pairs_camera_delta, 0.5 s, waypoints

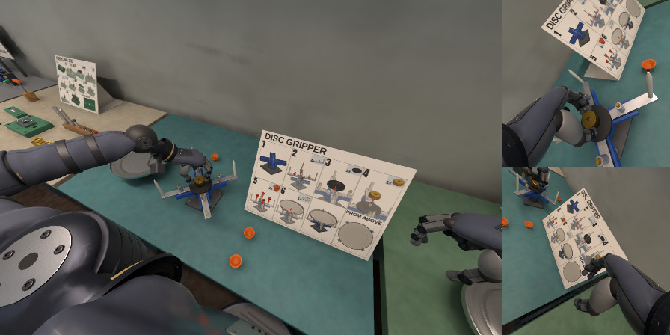R 337 160 317, 0 69 72, -26 -70 67, 46, tips 15 16 124, 24 77 126, 6 77 125, -10 40 66, -22 39 59. L -180 40 609, 0 70 72, -89 32 -31, 32, tips 15 -21 124, 24 -68 125, 6 -67 126, -10 -40 66, -22 -39 60. Base. Head 30 46. Camera 585, 0 -69 -72

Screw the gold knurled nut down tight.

R: position x=-1 y=+0 z=+0 grip=-1 thumb thumb_x=+0 thumb_y=+0 thumb_z=+0 index index_x=+0 index_y=+0 index_z=+0 middle middle_x=+0 middle_y=+0 middle_z=+0 ring ring_x=+0 ring_y=+0 ring_z=+0 little little_x=+0 little_y=+0 little_z=+0 | L: position x=+0 y=+1 z=+1 rotation rx=-0.1 ry=+0.0 rz=+0.1 grip=-19 thumb thumb_x=+3 thumb_y=-39 thumb_z=-13 index index_x=-2 index_y=+17 index_z=-5 middle middle_x=+0 middle_y=+16 middle_z=-7 ring ring_x=+0 ring_y=+0 ring_z=-6 little little_x=+2 little_y=+0 little_z=-5 | base forward=+0 left=+0 turn_left=+0.0 | head pan=-0.1 tilt=+0.0
